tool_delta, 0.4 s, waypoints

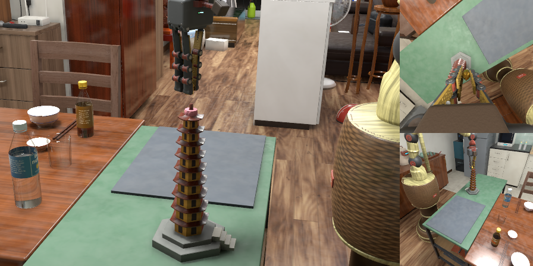R -17 295 1050, -1 100 0, 66 1 75, 19. Base. Camera 649, 1 37 93, 100 -2 0

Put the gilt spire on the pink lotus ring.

R455456484500499500494 B500500500
